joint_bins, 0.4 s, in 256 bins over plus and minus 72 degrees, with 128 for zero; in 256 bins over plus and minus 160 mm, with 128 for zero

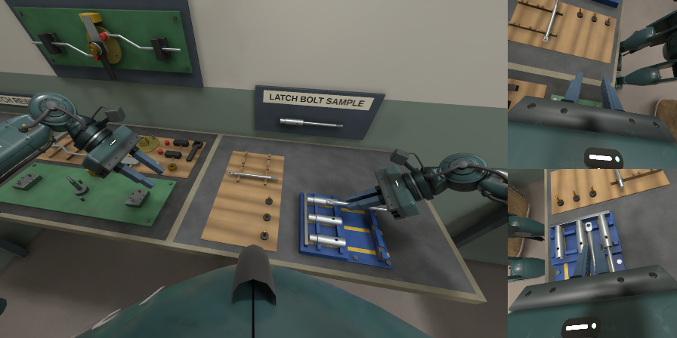R joints 71 82 -92 112 -53 48 -75, 387 -250 83, 13 72 -68, 99 -17 1, 9. L joints 48 63 -43 100 -66 87 -69, 420 240 150, -12 -66 -74, -99 17 0, 34. Torso joints 365. Base. Camera 110 0 494, 70 0 -72, 0 -100 0

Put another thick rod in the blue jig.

121 140 126 128 135 130 110 0 128 128 128 128 128 128 128 80 128 128 128 128
